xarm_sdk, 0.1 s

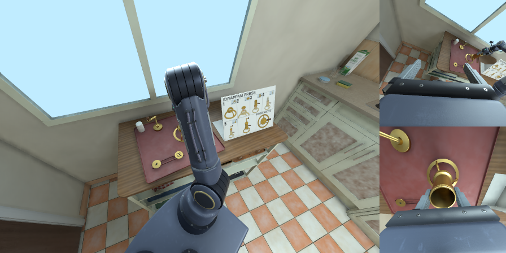R 439 -441 170, 0 0 -100, -30 -95 0, 57. L 324 264 500, 58 -47 -66, -30 -88 36, 110. Base. Head -47 49. Camera 24 -57 733, 45 -48 -76, -73 -68 0
right.set_servo_cartesian([438.7, -441.1, 169.9, -180.0, -0.1, -17.5])
right.set_gripper_position(439)
left.set_servo_cartesian([324.3, 263.9, 500.4, 151.8, -41.2, 0.4])
left.set_gripper_position(850)
base.move(0.0, 0.0, 0.0)
head.move(-47.1, 49.0)

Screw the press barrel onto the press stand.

right.set_servo_cartesian([438.8, -440.5, 168.3, -179.6, -0.2, -19.9])
right.set_gripper_position(539)
left.set_servo_cartesian([324.3, 264.0, 500.3, 151.8, -41.3, 0.4])
base.move(0.1, -0.1, 0.0)
